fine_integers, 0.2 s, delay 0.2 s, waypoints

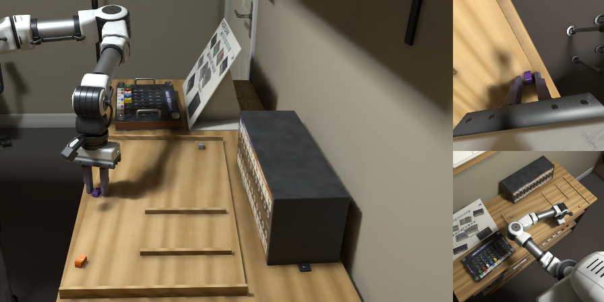R 597 -239 825, 0 1 -100, -98 18 0, 26. Base. Camera 874 -1287 1462, 2 89 -45, 100 0 5
59662,-23933,82517,-20098,24103,112,2609,0,0,0

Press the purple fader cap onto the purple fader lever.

59649,-23906,82474,-20094,24105,94,9,-43,-2,1
